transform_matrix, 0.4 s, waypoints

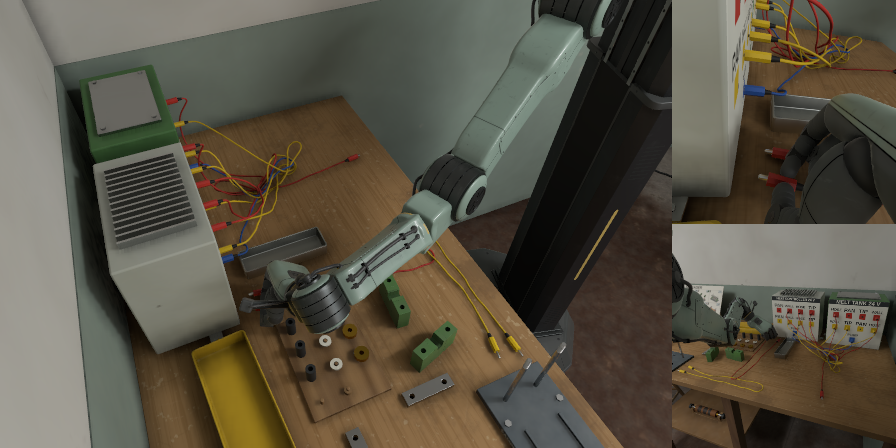R 711 284 16, 41 -5 -91, -10 -99 1, 0, tips 23 43 128, 24 68 130, 8 53 77, -14 50 69. Base. Camera 647 813 827, -10 -66 -74, -99 15 -1
matrix: 0.908 -0.104 0.406 0.711 -0.093 -0.995 -0.048 0.284 0.408 0.006 -0.913 0.016; gripper: 0.000; thumb: 0.023 0.043 0.128; index: 0.024 0.068 0.130; middle: 0.008 0.053 0.077; ring: -0.014 0.050 0.069
base: 0.000 0.000 0.000

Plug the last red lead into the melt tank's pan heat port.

matrix: 0.899 -0.021 0.438 0.700 -0.019 -1.000 -0.009 0.264 0.438 -0.001 -0.899 0.065; thumb: 0.024 0.057 0.121; index: 0.026 0.056 0.124; ring: -0.014 0.052 0.067
